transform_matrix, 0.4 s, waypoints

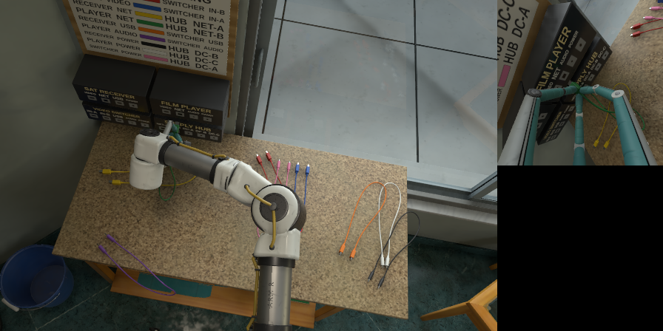R 732 103 293, 75 -4 -66, -66 4 -75, 7, tips 0 -15 199, 7 2 199, -7 2 199. Base. Camera 100 -101 1419, 45 -3 -89, 11 -99 8
matrix: -0.053 -0.658 0.752 0.732 -0.999 0.036 -0.039 0.103 -0.001 -0.753 -0.659 0.293; gripper: 0.007; thumb: 0.000 -0.015 0.199; index: 0.007 0.002 0.199; middle: -0.007 0.002 0.199
base: 0.000 0.000 0.000

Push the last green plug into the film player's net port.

matrix: -0.062 -0.669 0.741 0.740 -0.998 0.040 -0.047 0.102 0.002 -0.743 -0.670 0.295; gripper: 0.004; index: -0.006 0.000 0.194; middle: 0.005 0.000 0.194
